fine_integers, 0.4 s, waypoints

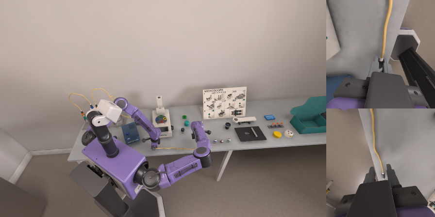R 598 -286 80, 8 -11 -99, 80 61 0, 34. L 381 14 39, -7 11 -99, -82 -58 -1, 14. Base. Camera -154 -516 1185, 59 44 -68, 55 -83 -6
59844,-28628,7958,13393,27053,-952,3441,38135,1444,3891,-27287,14078,1772,1437,0,0,0

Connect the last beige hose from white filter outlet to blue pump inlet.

59860,-28640,7933,13393,27049,-955,3441,34159,9830,5218,-27263,14047,1876,103,-5,0,-2
